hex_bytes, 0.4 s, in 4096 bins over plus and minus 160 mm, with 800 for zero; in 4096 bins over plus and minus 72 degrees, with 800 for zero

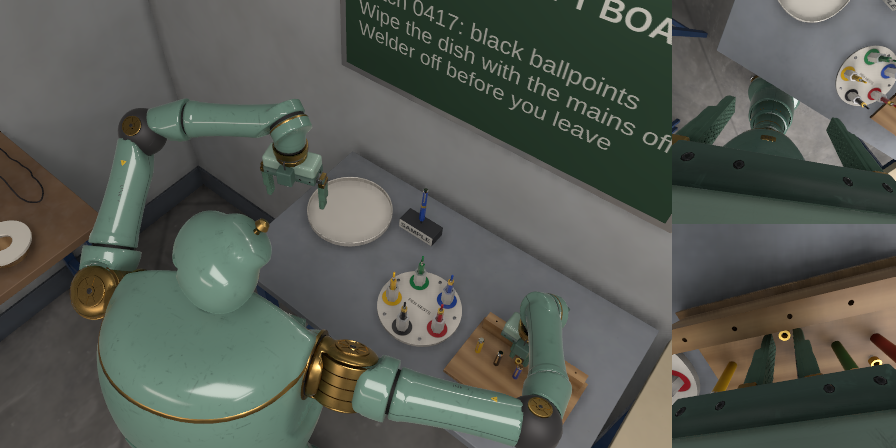R 386 1275 592, -1 100 0, 76 1 -66, 22. L -111 965 824, 0 100 0, 93 0 -36, 110. Base. Camera 2166, -2 79 61, 100 3 0

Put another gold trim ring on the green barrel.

7F97FA8A7800800800CBE800800800800800800000800800800
